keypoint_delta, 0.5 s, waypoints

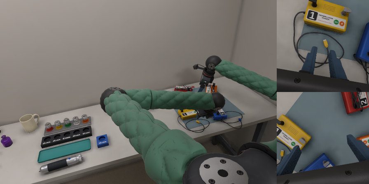R 347 693 1071, -22 95 23, 39 -13 91, 100. L 304 758 873, -14 86 50, 96 -1 28, 26. Camera 845, -4 54 84, 100 8 0

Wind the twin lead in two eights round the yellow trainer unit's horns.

R521500518509504497522502501 L530507500499501497499500497
